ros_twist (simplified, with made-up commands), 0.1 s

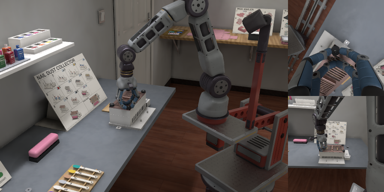R 751 -164 896, 0 0 -100, 95 -33 0, 17, tips 18 -17 146, 18 16 146, -18 5 142, -18 -5 142. Base. Camera 1489 954 1530, -55 -73 -40, -80 60 0

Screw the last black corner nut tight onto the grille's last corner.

twist: {linear: {x: -0.010, y: 0.007, z: 0.008}, angular: {x: 0.00, y: 0.00, z: -0.31}}
gripper: {position: 0.001}
thumb: {thumb_x: -0.001, thumb_y: 0.010, thumb_z: 0.004}
index: {index_x: 0.000, index_y: 0.000, index_z: 0.000}
middle: {middle_x: 0.000, middle_y: 0.000, middle_z: 0.000}
ring: {ring_x: 0.000, ring_y: 0.000, ring_z: 0.000}
cmd_vel: {linear: {x: 0.000, y: 0.000}, angular: {z: 0.00}}
